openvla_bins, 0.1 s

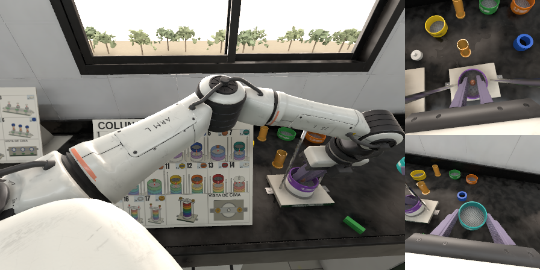R 595 96 424, -3 16 99, 100 -2 4, 81. L 323 137 515, -1 57 82, 100 -2 3, 25. Base. Head 43 35. Camera 1366, 0 -82 -57

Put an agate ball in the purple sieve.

128 128 128 128 128 128 152 128 124 125 128 128 128 63 128 128 128 128 128
